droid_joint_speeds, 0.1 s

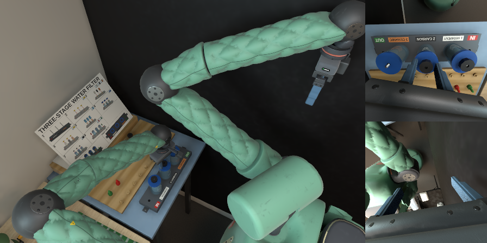R joints 124 -11 23 125 14 110 27, 102 -365 1523, 0 0 -100, 0 -100 0, 110. L joints 115 9 -110 115 -73 67 87, 543 -167 1015, 0 0 -100, 19 98 0, 38. Torso joints 651. Base. Camera 133 316 2059, 34 -54 -77, -86 -51 -2

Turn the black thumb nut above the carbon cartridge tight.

[-0.01, 0.00, 0.00, 0.02, 0.01, -0.01, 0.00, 0.00, 0.23, -0.12, -0.22, -0.02, 0.19, -0.25, 1.86, 0.65, 0.008, 0.000, 0.000, 0.00]
